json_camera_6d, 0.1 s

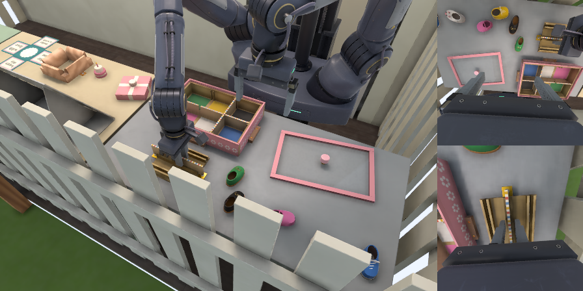R -109 40 861, 3 63 77, -47 69 -55, 20. L 104 -103 682, 4 63 77, -88 -34 33, 110. Base. Camera 732, -4 -63 -77
{"right": {"position": [-0.109, 0.040, 0.861], "rotation": [0.883, 0.345, -0.320, -0.469, 0.691, -0.550], "gripper": 0.020}, "left": {"position": [0.104, -0.103, 0.682], "rotation": [-0.472, 0.693, -0.545, -0.881, -0.344, 0.325], "gripper": 0.110}, "base": [0.000, 0.000, 0.000]}

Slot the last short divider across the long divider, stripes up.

{"right": {"position": [-0.109, 0.040, 0.860], "rotation": [0.883, 0.345, -0.319, -0.469, 0.691, -0.549], "gripper": 0.000}, "left": {"position": [0.104, -0.102, 0.682], "rotation": [-0.472, 0.693, -0.545, -0.881, -0.344, 0.325], "gripper": 0.110}, "base": [0.000, 0.000, 0.000]}
